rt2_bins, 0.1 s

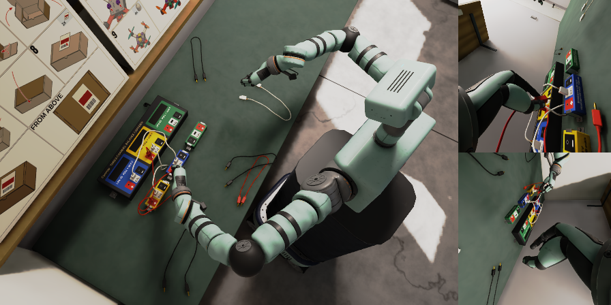R 520 41 213, 64 0 -77, 0 100 0, 10, tips 12 23 105, 13 56 106, 6 36 62. L 475 451 111, 60 -5 -80, -59 65 -48, 1, tips 14 -30 105, 13 -50 106, 6 -38 53. Base. Camera 122 681 1333, 20 -32 -93, -73 -68 8

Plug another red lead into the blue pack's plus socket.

0 128 128 128 128 128 128 221 128 128 128 128 128 128 128 128 128 131 126 128 140 129 119 253 128 128 128 128 128 128 128 128 128 128 128 128
